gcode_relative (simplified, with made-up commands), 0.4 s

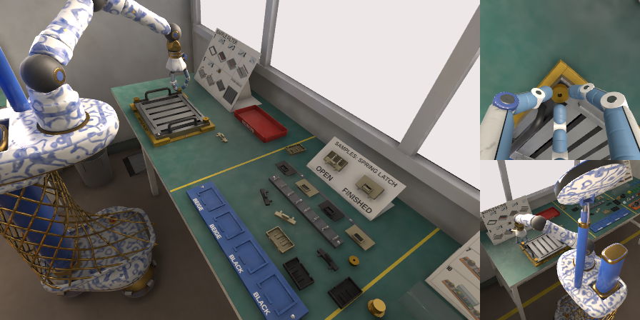R 557 236 64, 1 0 -100, 20 -98 0, 24, tips 0 -20 146, 19 11 146, -16 9 146. Base. Camera 148 -963 677, 42 63 -66, 85 -52 6

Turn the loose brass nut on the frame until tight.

G91 G1 X-0.1 Y-0.3 Z4.9 A-0.6 B0.3 C49.5 S26.2
M100 (thumb) 0.0 -1.5 0.2
M100 (index) 0.4 0.5 1.2
M100 (middle) -3.1 2.4 0.3
